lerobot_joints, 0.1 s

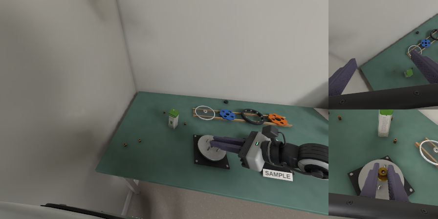R joints 57 80 -80 131 -110 27 0, 424 -165 89, 46 61 -64, 80 -60 0, 20. L joints 151 -16 127 45 -110 -94 137, 586 183 602, 57 -31 -76, -48 -88 0, 128. Torso joints 395. Base. Camera 151 13 517, 71 11 -70, 16 -99 0
{"right_j1.pos": 57.0, "right_j2.pos": 79.7, "right_j3.pos": -80.4, "right_j4.pos": 130.7, "right_j5.pos": -109.7, "right_j6.pos": 26.6, "right_j7.pos": 0.1, "right_grip.pos": 16, "left_j1.pos": 150.8, "left_j2.pos": -15.6, "left_j3.pos": 126.8, "left_j4.pos": 44.7, "left_j5.pos": -110.0, "left_j6.pos": -93.6, "left_j7.pos": 137.1, "left_grip.pos": 100, "t1.pos": 394.7, "forward.pos": 0.0, "left.pos": 0.0, "turn_left.pos": 0.0}

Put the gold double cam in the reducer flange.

{"right_j1.pos": 56.1, "right_j2.pos": 79.0, "right_j3.pos": -80.8, "right_j4.pos": 130.0, "right_j5.pos": -111.2, "right_j6.pos": 26.0, "right_j7.pos": 0.7, "right_grip.pos": 9, "left_j1.pos": 150.8, "left_j2.pos": -15.6, "left_j3.pos": 126.8, "left_j4.pos": 44.8, "left_j5.pos": -110.0, "left_j6.pos": -93.6, "left_j7.pos": 137.1, "left_grip.pos": 100, "t1.pos": 394.7, "forward.pos": 0.0, "left.pos": 0.0, "turn_left.pos": 0.0}
